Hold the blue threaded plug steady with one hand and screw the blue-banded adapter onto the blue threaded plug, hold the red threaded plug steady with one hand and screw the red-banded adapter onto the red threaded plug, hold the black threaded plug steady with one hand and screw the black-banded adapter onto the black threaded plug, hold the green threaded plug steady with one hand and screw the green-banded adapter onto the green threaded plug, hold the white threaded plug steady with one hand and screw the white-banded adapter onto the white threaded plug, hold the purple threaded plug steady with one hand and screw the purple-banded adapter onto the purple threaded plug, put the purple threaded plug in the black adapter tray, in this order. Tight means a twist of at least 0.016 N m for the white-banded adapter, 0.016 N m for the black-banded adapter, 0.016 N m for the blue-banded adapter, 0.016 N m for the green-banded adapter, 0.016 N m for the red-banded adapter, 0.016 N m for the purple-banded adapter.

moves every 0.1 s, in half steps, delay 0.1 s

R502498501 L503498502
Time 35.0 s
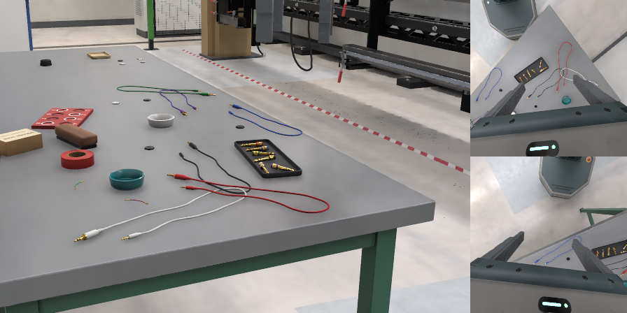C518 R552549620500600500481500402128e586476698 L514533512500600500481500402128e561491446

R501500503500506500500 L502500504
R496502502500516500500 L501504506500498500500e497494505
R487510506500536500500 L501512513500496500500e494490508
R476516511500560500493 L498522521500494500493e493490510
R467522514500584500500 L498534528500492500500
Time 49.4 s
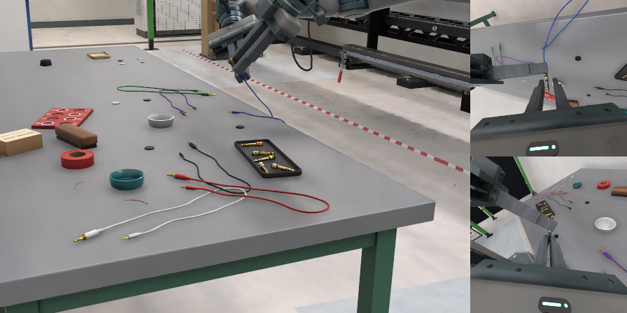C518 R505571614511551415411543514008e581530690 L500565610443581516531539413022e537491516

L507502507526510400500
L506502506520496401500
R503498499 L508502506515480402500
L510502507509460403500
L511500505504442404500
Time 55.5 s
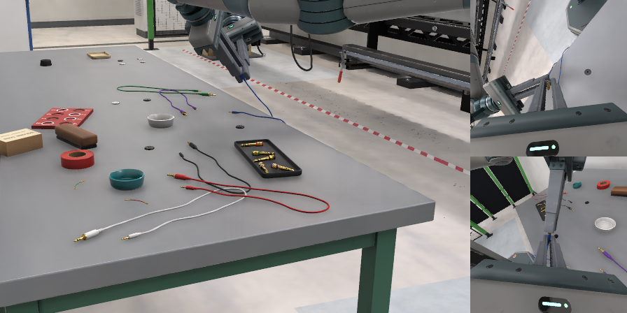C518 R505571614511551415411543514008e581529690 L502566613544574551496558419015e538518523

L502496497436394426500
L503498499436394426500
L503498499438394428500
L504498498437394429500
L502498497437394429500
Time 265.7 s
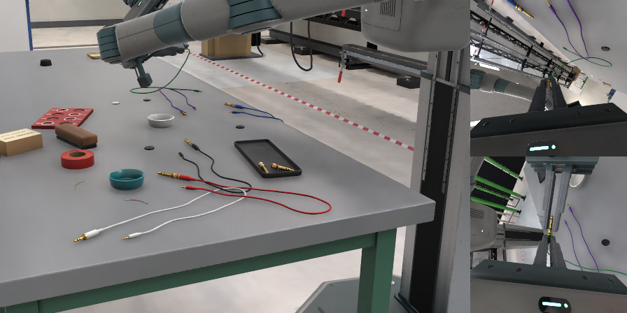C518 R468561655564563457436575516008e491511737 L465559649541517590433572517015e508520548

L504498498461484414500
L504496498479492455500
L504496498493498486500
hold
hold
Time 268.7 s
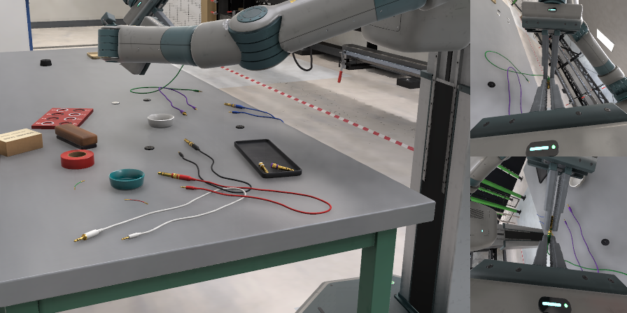C518 R468561655564563456436575516008e491511737 L465559650541517590565426484009e513539550

L503496499560524626500
L503496499559524628500
L503498499562524627500
L504498498562524627500
L504498498562524627500
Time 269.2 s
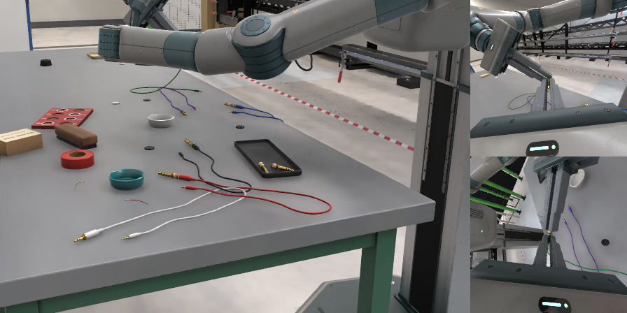C518 R468561655564563457436575516008e491511737 L464559650541517590588518456009e514544552

L504496498561524629497
L503496499561524629500
L503496499561524629500
L504498501550520605500
L506498499531512566500
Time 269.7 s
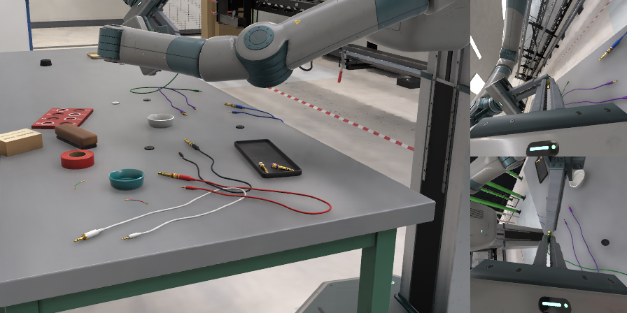C518 R468561655564563457436575516008e491511737 L464559650541517590526592471009e515548555

L504496498515506529500
L504496498
hold
hold
L504498498500500500512
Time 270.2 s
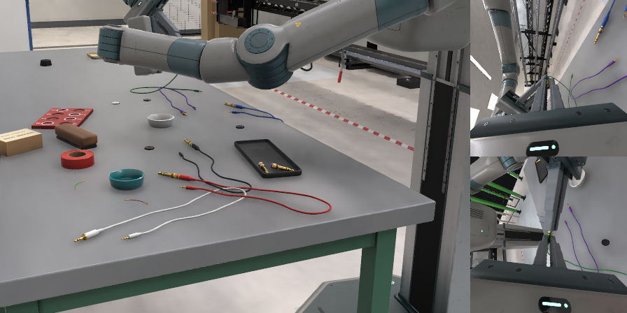C518 R468561655564563457436575516008e491511737 L464559650541516590513596476008e516548555

hold
hold
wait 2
L500496493
L495494482
L487490462
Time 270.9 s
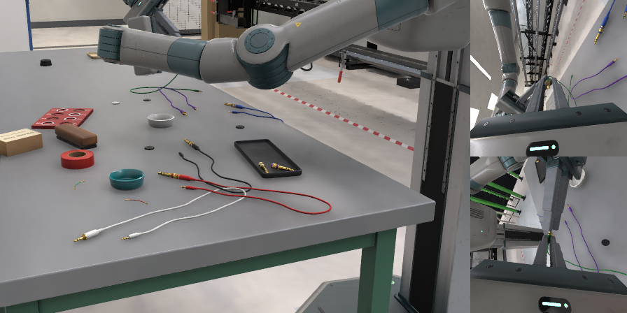C518 R468561655564563457436575516008e491511737 L464559649541516590513596476020e516548555

L480490443
R504502501498496506500 L474490423498500499500
R507506504495488516500 L473492410496498495500
R510516514489474531500 L474498401484496485500
R514522522484460547500 L476502398470492473500
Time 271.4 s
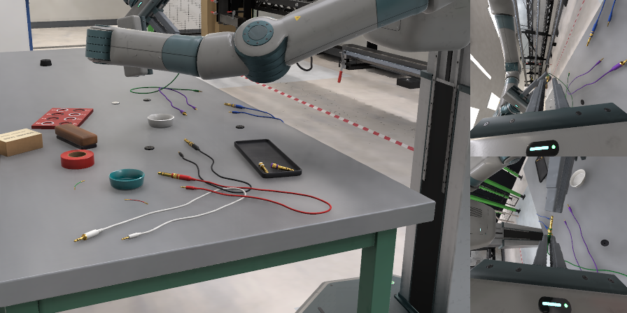C518 R468562655563565458432573512008e492511739 L459558635541517590515596475020e514542550

R517532528479444561500 L481506399453486455500
R520538532479432568500 L482510397440478441500
R521540533482424570500 L486514397430470432500
R520542532485418569500e526496534 L485514396425464429500
R518542534490414565500e523496530 L486516397424458430500
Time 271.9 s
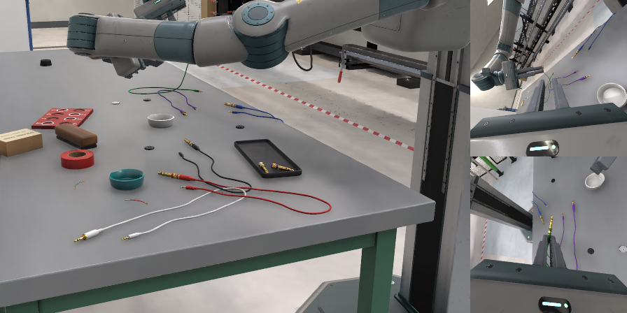C518 R471570662545585471412535468008e498511747 L454560614539535585552568449020e513533539

R517544533495410562500e521500526 L486518397425452431500
R517544533500408558500e515502517 L489520397426446434500
R519546529505408554500e516504515 L489520397428442435500e503444456
R517548528510412547500 L489520397430436439500
R517548525512422539500 L489518397432432443500
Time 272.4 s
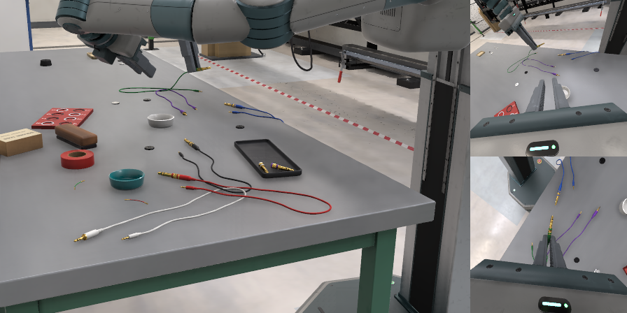C518 R474580669517598489444501417008e502511752 L451565593533560573590503457020e514522527

R513550523513440528500 L487518396433426446500
R512550518509460518500 L487518396435424450500
R508548513506478509500 L486520397436420455500
R506544509 L488520399438418459500
R505534503 L491516405444420465500
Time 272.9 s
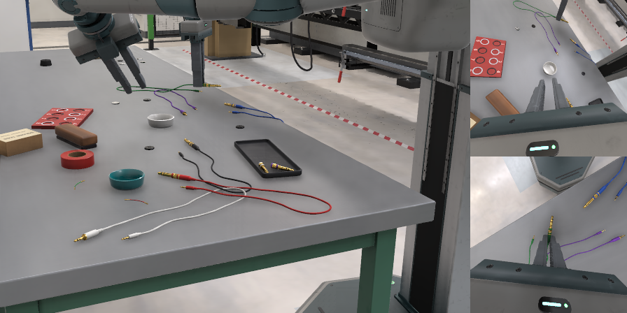C518 R476589673502600499477500403008e504514753 L448569573526578557592461511020e516514520

R504522501 L491514415451426472500
L494510436464442481500
R503504499 L497508455476460489500
L499502476487478494500
hold
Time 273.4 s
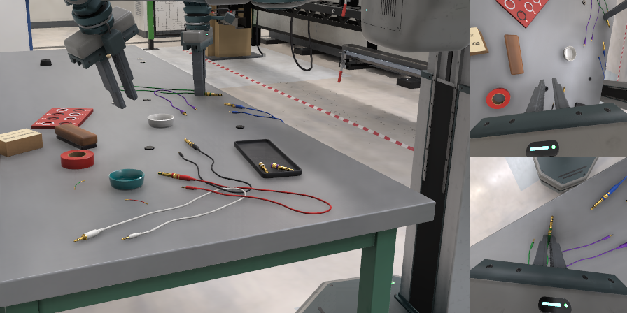C518 R477595673502600500478500402008e504516753 L446572557519589541564457564020e518508514

hold
hold
R501496498500500500514 L503500492496492499500
R501494498500500500512 L500502481491482496500
R501484498 L496506459479462491500
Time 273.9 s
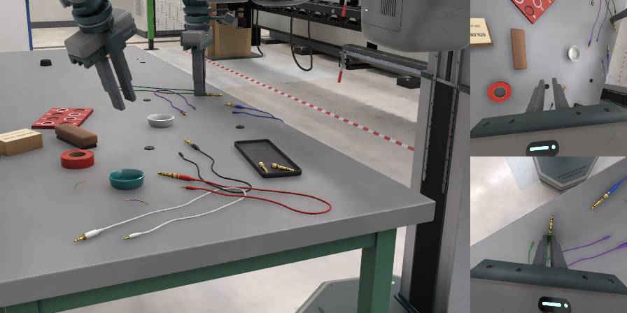C518 R477595673502600500478500402020e504516753 L446573555517591538558459571020e519507513

R503470495 L495510439471444490500
R510448478 L491514420462424489500
R519432453500496500500 L490516407456410490500
R533432414500486500500e446480440 L488518399457400493500
R543446384500474500500e427482411 L488518399459398497500
